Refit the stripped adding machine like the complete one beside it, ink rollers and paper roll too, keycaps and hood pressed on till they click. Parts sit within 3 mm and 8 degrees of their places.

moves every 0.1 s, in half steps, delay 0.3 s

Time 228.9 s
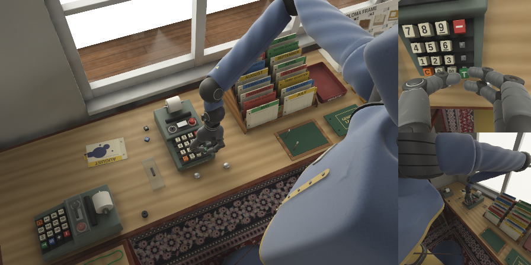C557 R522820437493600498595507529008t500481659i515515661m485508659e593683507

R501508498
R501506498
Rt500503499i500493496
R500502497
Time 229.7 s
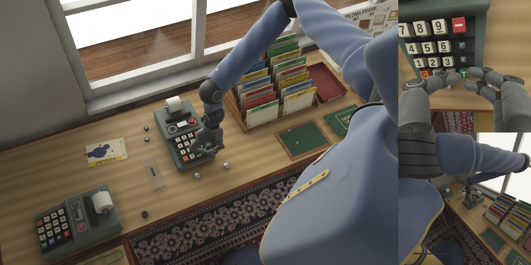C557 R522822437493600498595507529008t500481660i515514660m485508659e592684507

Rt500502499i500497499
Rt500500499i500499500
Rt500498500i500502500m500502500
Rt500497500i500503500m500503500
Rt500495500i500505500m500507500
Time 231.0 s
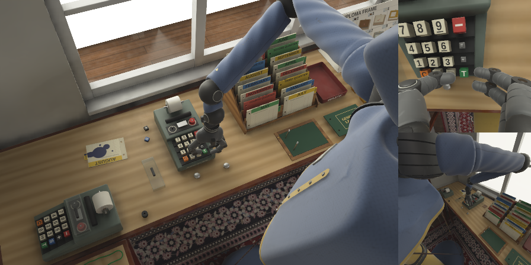C557 R522822437493600498595507529035t500470658i515528660m485528660e592684507

R500486497
R495476496500504500500
R485466496500512500500e492470504
R468462496501526498500e474474498
R445462493501544498500e457482490
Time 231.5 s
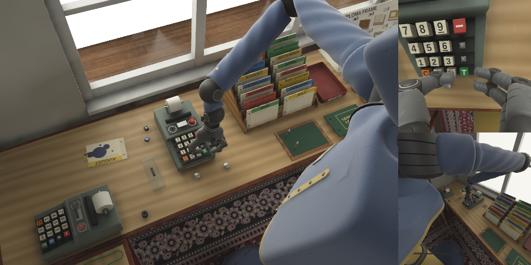C557 R522820437493600498596507528035t500470658i515528660m485528660e593683507

R422468496500564497500e441488482
R403474501500580497500
R394482506501590496500
R391488514501596496500
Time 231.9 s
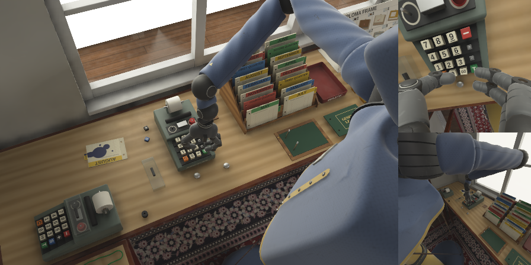C557 R511812436494600500600506497035t500470658i515528660m485528660e584679505

R390494524500598497500
R394502532500600497500e442518468
R398514540498600499500e447526467
R400526547500598500500e451534465
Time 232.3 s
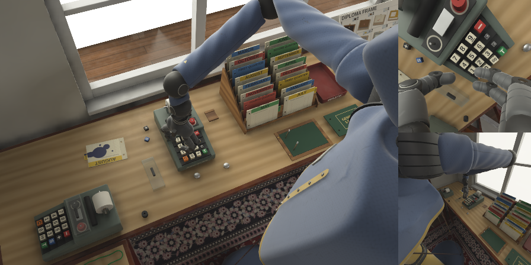C557 R488809440498600502575503434035t500470658i515528660m485528660e568682498

R408540553500594500500e457542464
R417554555500586500500e459548461
R432564551500572503500e465550463
R451568540500554503500
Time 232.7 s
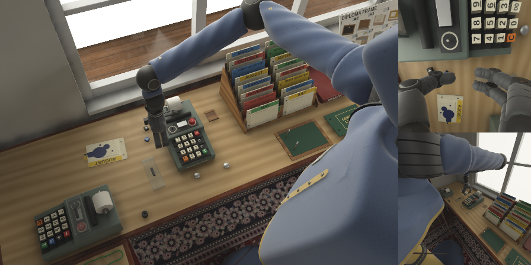C557 R467814450501600501513500401035t500470658i515528660m485528660e557689490

R471560528502536504500
R485544513503518502500
R495526504503508502500
R500512500
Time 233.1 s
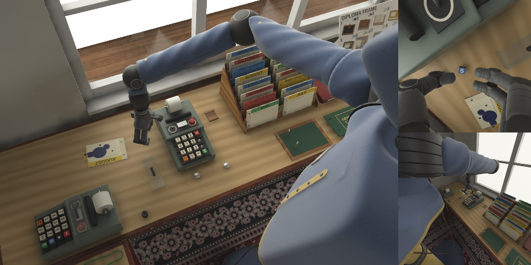C557 R455828460501600499470500405035t500470658i515528660m485528660e551699483

hold
hold
hold
hold
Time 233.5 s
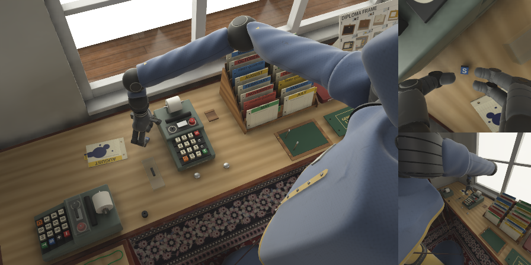C557 R455830460501600500468500405035t500470658i515528660m485528660e551701482

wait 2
R500514497t500506500i500495500m500495500
R498526496500502500500
R498530496i500495500m500495500
R498524496t500502500i500495500m500495500
R501516496t500502500i500495500m500495500
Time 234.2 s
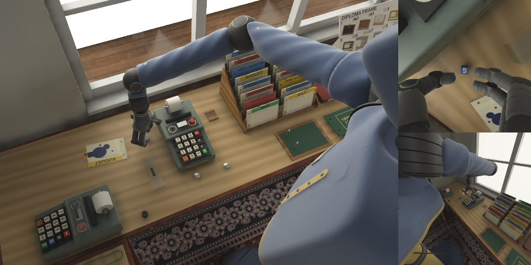C557 R455832460500600500468500405030t500473658i515526660m485525660e550703481

Rt500502500i500495500m500495500
Rt500503500i500495500m500495500
Rt500504500i500495500m500495500
Rt500504500i500495500m500495500
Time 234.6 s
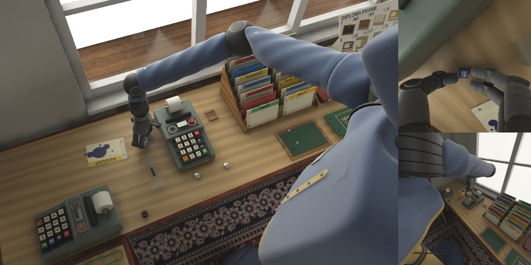C557 R454837460500600500467500406019t500477659i515519660m485519660e550705480

Rt500504500i500495500m500495500
Rt500499500i500500499m500495500
Ri500500499m500495500
Rt500501499i500498499m500500499
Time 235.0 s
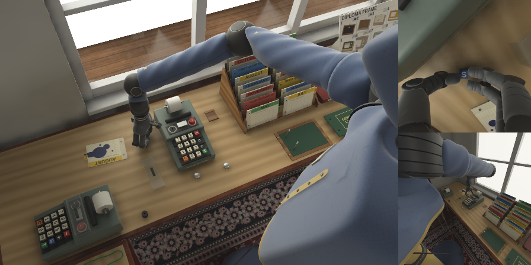C557 R454836460500600500467500406011t500481659i515515661m485513660e550705480

Rt500504499i500497499m500500499
Rt500505498i500496499m500500499
Rm500499499
Rt500505498i500495498m500498499
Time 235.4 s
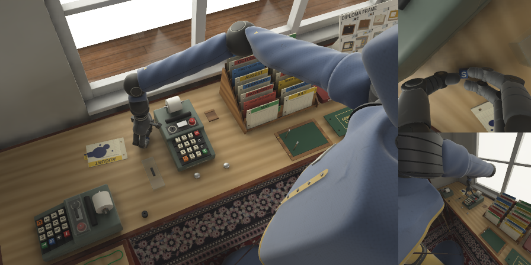C557 R454836460500600500467500406009t500480659i515514660m485510659e550705480

hold
R500498497m500499500
R500484497
R502466497500498500500
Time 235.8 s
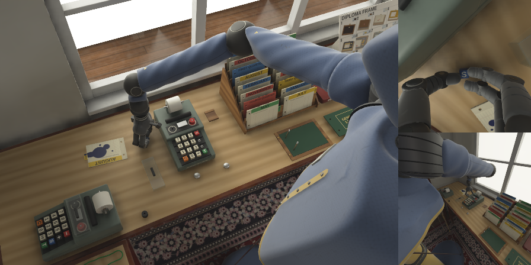C557 R454836460500600500467500406008t500481659i515515661m485509659e550705480

R509442492500492500500
R518424483500482500500e511450529
R534414473501464498500
R552416462501446498500
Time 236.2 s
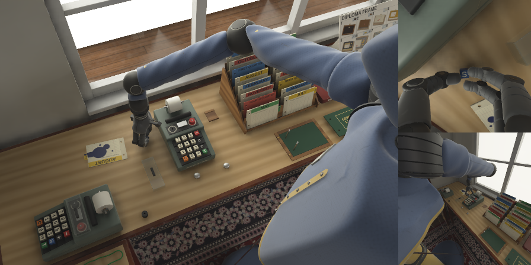C557 R455829459500600500469500405008t500482659i515515661m485508659e551701482

R570426453503426500500
R585440449503412500500
R595460449501406498500e545450537
R600476456501402498500e544452534
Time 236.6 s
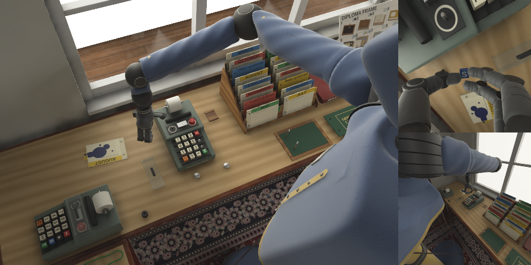C557 R463814454499600501498501400008t500482659i515515661m485508659e558689491

R603490466503400500500e554464534
R606500474503400500500e566476536
R608508485502400501500e574482535
R609516490500402500500e583486536
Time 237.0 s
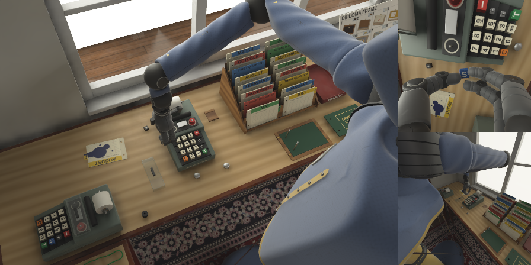C557 R482806444497600503563504422008t500482659i515515661m485508659e568680499

R602524498499408502500e587492532
R590528504499418502500e582492528
R572532505499436502500
R552536505500456500500
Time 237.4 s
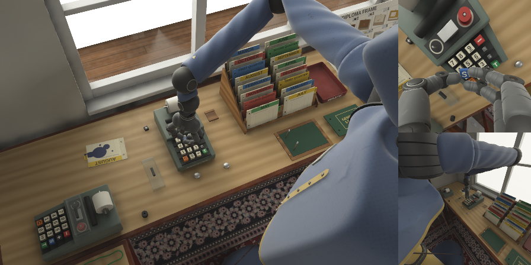C557 R505808442494600502598506483008t500482659i515515661m485508659e584677506

R530532503500474500500
R513524500500488500500
R506512499500496500500
hold
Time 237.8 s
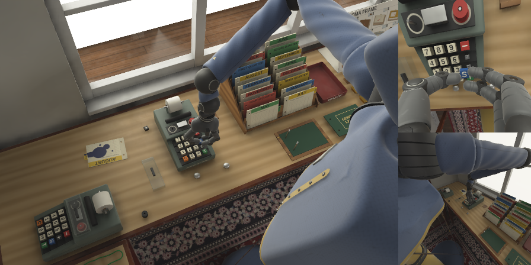C557 R519815443493600498596508527008t500482659i515515661m485508659e594679509

hold
hold
hold
Rt500503498i500493496
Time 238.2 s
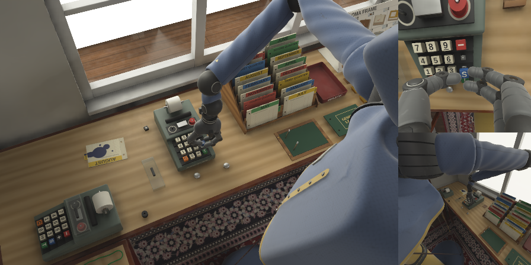C557 R520817443493600498596508528008t500482659i515515661m485508659e595680509

hold
hold
hold
R500502497
R498506499
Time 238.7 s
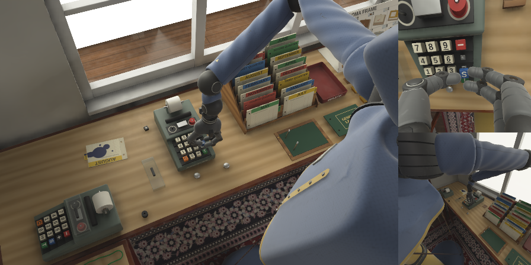C557 R520817443493600498596508528008t500481659i515515661m485508659e595680509

R497508498
R497510498
R498512499
R501512498
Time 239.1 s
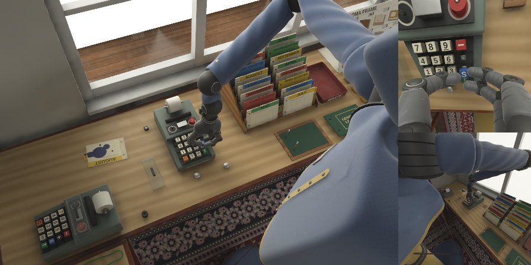C557 R519817444493600498596508528008t500481659i515515661m485508659e595680508

R501510498
R500508497
R500506497
R500504497
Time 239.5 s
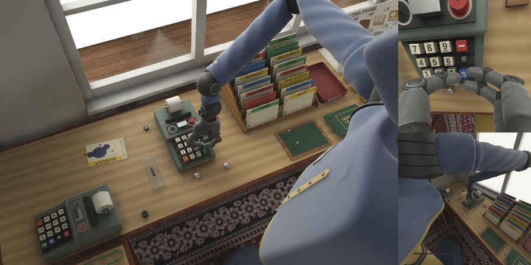C557 R519820444493600498596508528008t500481659i515515661m485508659e595682508

hold
hold
hold
hold
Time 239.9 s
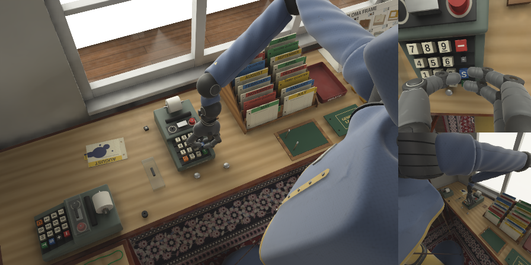C557 R519821444493600498596508528008t500481659i515515660m485508659e594682508

hold
Rt500502499i500497499
Rt500499500i500499500
Rt500498500i500502500m500502500
Rt500497500i500503500m500503500
Rt500494500i500507500m500510501
Rt500489500i500512500m500517501
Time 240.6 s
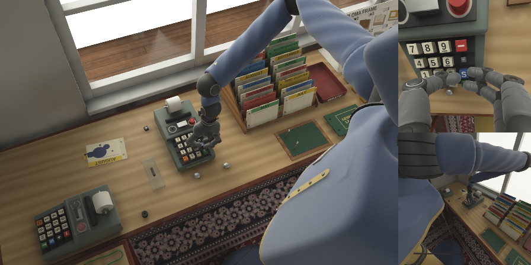C557 R519821444493600498596508528010t500480659i515515660m485509659e594682508

Rt500493500m500515501
hold
Rt500500499m500504500
Rm500502500
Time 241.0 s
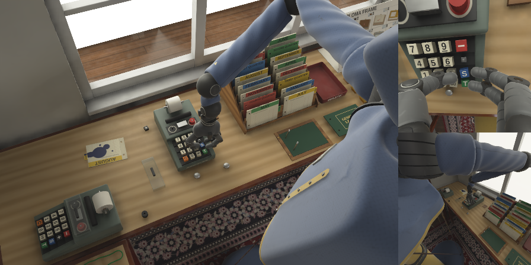C557 R519821444493600498596508528031t500471659i515525660m485523660e594682508

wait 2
R501496498
R501486498
R498474499500504500500
R492462501500508500500
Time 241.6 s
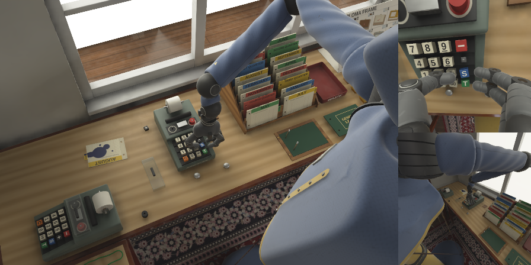C557 R519821444493600498596508528035t500471658i515528661m485528660e594682508

R475456509500514500500
R454454517501526498500e476466499
R430458529501540496500e459470494
R407462539501554496500e444476487
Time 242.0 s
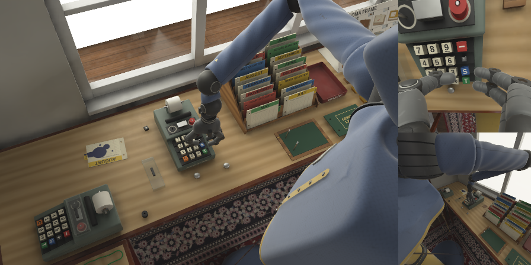C557 R517813445492600498597508523035t500471658i515528661m485528660e595678509

R390468547501564496500e438486482
R381474552501570496500e426492475
R377484554501572496500e422500470
R377496554500572497500e423512466
